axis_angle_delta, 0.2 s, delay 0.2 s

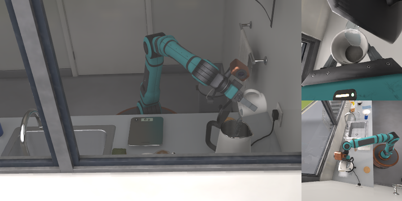R 910 -180 330, 68 44 -59, -70 61 -36, 77. Camera 1559 -1226 1216, -63 52 -58, 67 74 -6

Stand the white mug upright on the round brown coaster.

position: -0.3 -0.5 0.5; rotation: 0.95 -0.29 -0.14 6.9; gripper: 6.7
